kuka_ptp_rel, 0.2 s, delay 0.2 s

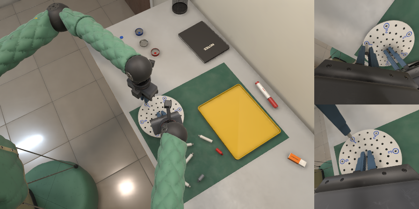R joints -65 131 54 110 136 -32 -50, 766 -129 24, 13 70 -70, 98 -18 0, 7. L joints 88 23 -79 100 90 -100 100, 739 -50 64, 0 0 -100, 39 -92 -1, 11. Torso joints 505. Camera 597 -501 934, 18 41 -89, 87 -49 -6

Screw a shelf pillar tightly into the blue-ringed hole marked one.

R: PTP_REL {A1 -0.03, A2 0.01, A3 0.03, A4 -0.05, A5 0.03, A6 -0.04, A7 -0.03}
R: GRIP(8.7)
L: PTP_REL {A1 -0.21, A2 0.00, A3 -0.11, A4 -0.02, A5 -0.21, A6 0.15, A7 -0.05}
L: GRIP(0.3)
